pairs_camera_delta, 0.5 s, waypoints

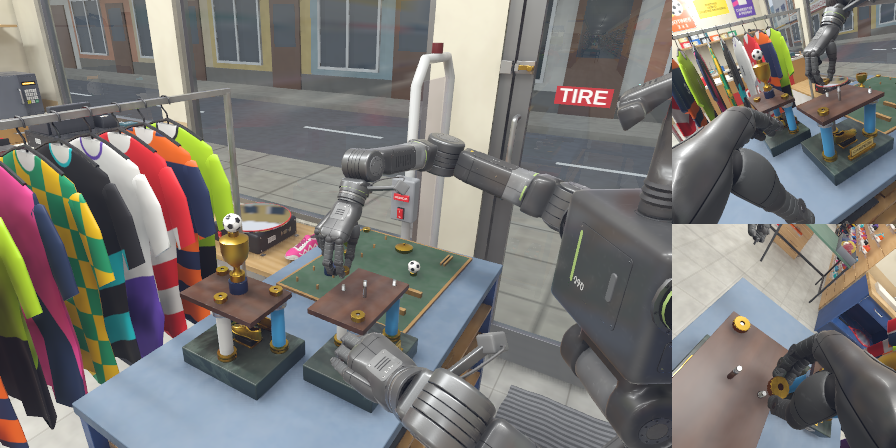R 14 92 949, 1 91 40, -55 34 -76, 18, tips 15 29 124, 24 63 125, 6 61 125, -10 43 56, -22 41 51. L 70 220 664, 8 52 85, 66 61 -44, 96, tips 15 12 123, 21 -106 124, 4 -106 125, -13 -107 122, -28 -104 102. Base. Camera 1606, 0 -91 -40

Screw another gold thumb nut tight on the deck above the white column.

R: position x=+0 y=+11 z=+5 rotation rx=-0.2 ry=+0.0 rz=+0.3 grip=-15 thumb thumb_x=+2 thumb_y=+20 thumb_z=-6 index index_x=-1 index_y=-9 index_z=-3 middle middle_x=+0 middle_y=-9 middle_z=-4 ring ring_x=+0 ring_y=+0 ring_z=+0 little little_x=+0 little_y=+0 little_z=+0 | L: position x=+0 y=+0 z=+0 rotation rx=-0.1 ry=+0.0 rz=+0.0 | base forward=+0 left=+0 turn_left=+0.0
